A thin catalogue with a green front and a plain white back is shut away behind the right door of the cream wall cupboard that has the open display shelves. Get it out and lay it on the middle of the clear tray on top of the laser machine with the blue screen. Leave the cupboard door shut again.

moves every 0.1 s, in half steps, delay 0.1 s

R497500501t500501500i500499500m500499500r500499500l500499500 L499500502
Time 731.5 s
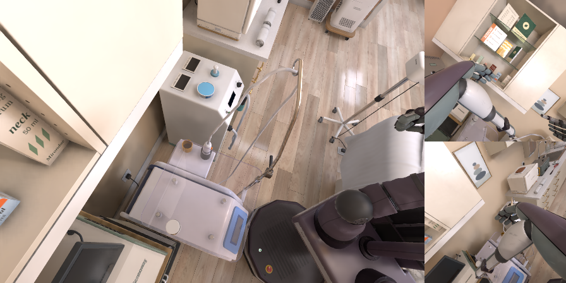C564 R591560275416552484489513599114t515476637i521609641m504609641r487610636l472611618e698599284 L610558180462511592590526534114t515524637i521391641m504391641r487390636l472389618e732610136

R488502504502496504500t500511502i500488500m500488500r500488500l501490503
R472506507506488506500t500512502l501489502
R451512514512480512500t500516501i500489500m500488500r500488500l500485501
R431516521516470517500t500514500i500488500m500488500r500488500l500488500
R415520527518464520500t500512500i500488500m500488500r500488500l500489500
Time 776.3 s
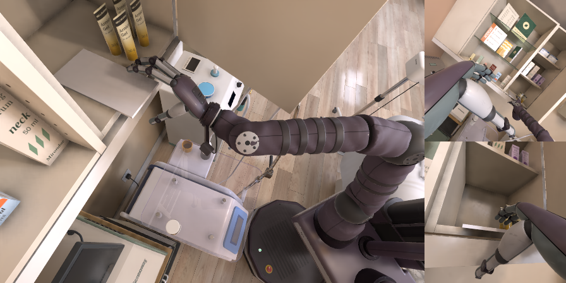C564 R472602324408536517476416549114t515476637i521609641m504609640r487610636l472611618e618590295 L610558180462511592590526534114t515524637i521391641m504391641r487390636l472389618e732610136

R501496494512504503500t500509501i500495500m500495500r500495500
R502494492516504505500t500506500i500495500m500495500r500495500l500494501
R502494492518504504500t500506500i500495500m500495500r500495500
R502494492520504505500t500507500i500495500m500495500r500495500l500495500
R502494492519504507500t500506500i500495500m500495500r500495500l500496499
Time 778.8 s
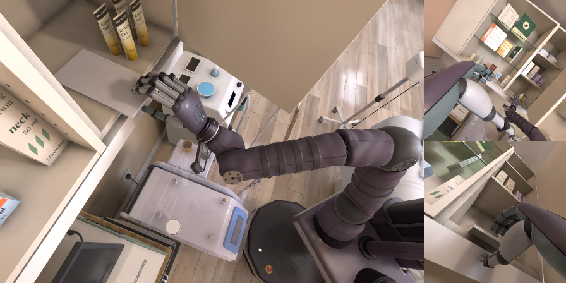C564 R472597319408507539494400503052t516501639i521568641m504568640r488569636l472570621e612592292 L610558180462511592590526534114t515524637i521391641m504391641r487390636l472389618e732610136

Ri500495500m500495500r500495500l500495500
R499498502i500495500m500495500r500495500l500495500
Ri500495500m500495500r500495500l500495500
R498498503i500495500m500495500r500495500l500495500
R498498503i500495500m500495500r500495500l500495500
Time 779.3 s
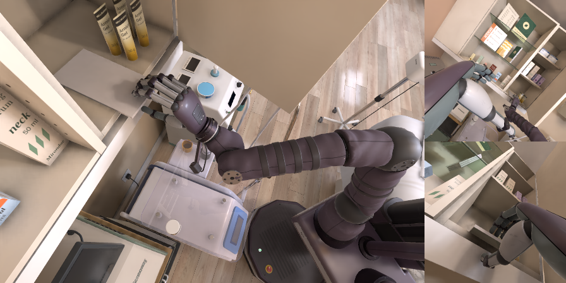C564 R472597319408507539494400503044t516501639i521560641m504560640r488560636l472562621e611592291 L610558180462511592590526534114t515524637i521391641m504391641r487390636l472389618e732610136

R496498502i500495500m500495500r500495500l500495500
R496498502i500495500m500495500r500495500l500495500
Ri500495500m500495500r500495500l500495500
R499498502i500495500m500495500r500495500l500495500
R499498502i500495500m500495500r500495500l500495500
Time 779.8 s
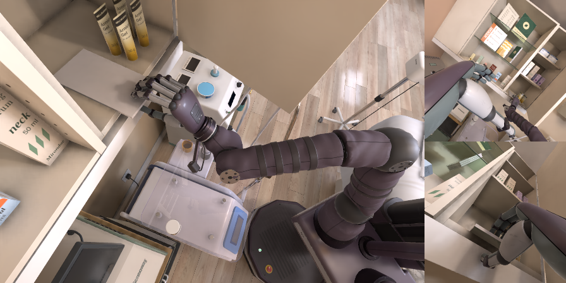C564 R471597320408507539494400503037t516501639i521552641m504552641r488552636l472554621e610592291 L610558180462511592590526534114t515524637i521391641m504391641r487390636l472389618e732610136

Rt500503500i500498499m500499499r500495500l500496500
Rt500516500i499493496m500497497r500498499
Rt501530498i498487493m501494496r501496498
Rt502539494i498482491m501491496r501494497
R499498502i498485492r501496498
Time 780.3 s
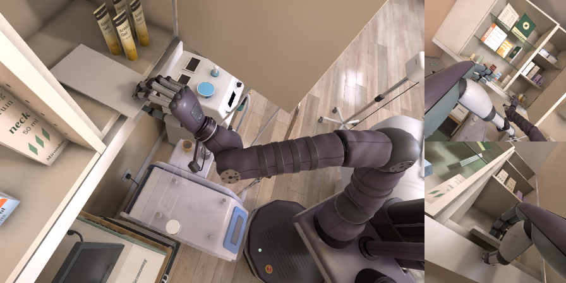C564 R471597319408508539493400503013t515517639i520544638m504546638r488547635l472549621e611592291 L610558180462511592590526534114t515524637i521391641m504391641r487390636l472389618e732610136

R503492499t502527491i497481493m500487497r500498499l500496500
R515484495i497479492m500487497
R533468488t503526491i498478491
R557458476t503528490i496479488m504488493
R589450463m503490494r500499500
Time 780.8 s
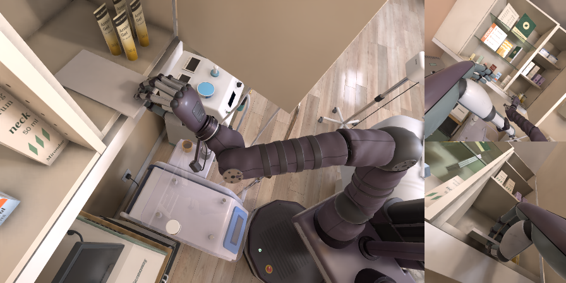C564 R473594318408507539493400503001t516524639i520540640m502541640r488543633l472545621e615590293 L610558180462511592590526534114t515524637i521391641m504391641r487390636l472389618e732610136

R613450454t502530489
R627460447499502497500
R633470441499504494500
R635482438497508493500
R632490438496510491500m503489493
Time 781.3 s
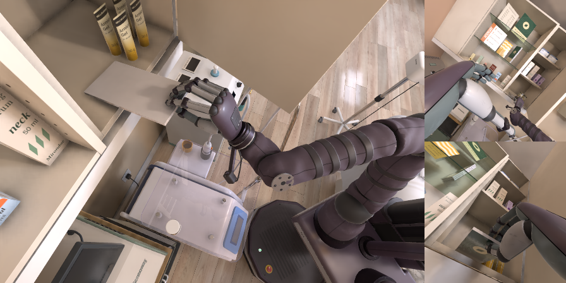C564 R496586309409509540492400504001t516524638i521540640m502541640r488543634l472545621e639588302 L610558180462511592590526534114t515524637i521391641m504391641r487390636l472389618e732610136

R615496447496510491500
R590498457498508492500
R556500474499506494500e536512522
Rt501528490i495479486m500490493r500499500
hold
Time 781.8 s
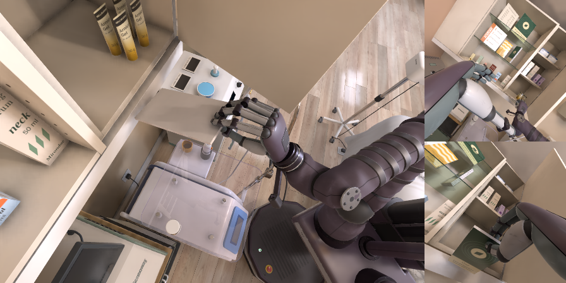C564 R516586300412514545488401506000t517526638i521541641m505541640r488543634l472545621e652591308 L610558180462511592590526534114t515524637i521391641m504391641r487390636l472389618e732610136

hold
Rt500527491i495477485m500489492
hold
R503508495498502499500
R508528486494508494500i495477484m503488491r500498500
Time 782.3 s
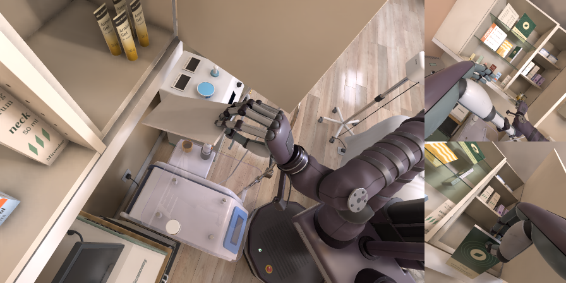C564 R516586300412514546487401507000t517525638i521541641m502540640r488542634l472545621e652591309 L610558180462511592590526534114t515524637i521391641m504391641r487390636l472389618e732610136

R514554473490516486500
R519578462485524482500
R523596455481528477500i495477484m501489492r501498499
R525606452479530473500
R527614453479530473500
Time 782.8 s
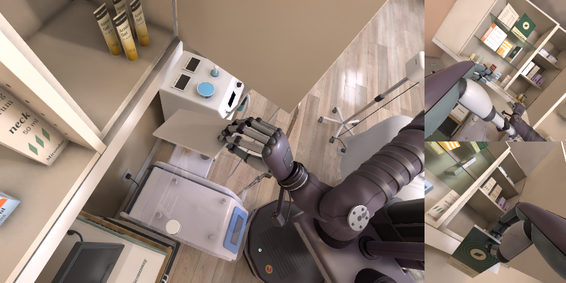C564 R519599294421528554479404517000t517525638i521541640m504540639r488541634l472545621e645589305 L610558180462511592590526534114t515524637i521391641m504391641r487390636l472389618e732610136

R525618456479530473500
R521622462482528475500i495476484m502488492r500499500
R520624468483526478500
R517628476484522481500
R516628482484520483500
